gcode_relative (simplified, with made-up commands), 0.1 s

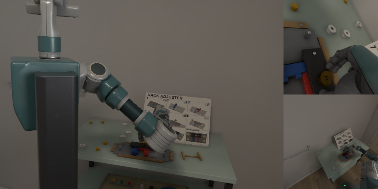R 243 -524 909, -1 0 -100, 100 10 -1, 42, tips 15 19 124, 24 75 125, 7 75 125, -10 41 66, -21 39 60. Base. Camera -828 109 1478, 85 -47 -23, -47 -88 7

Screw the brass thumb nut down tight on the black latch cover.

G91 G1 X0.6 Y1.2 Z0.1 A0.1 B0.3 C11.1 S42.1
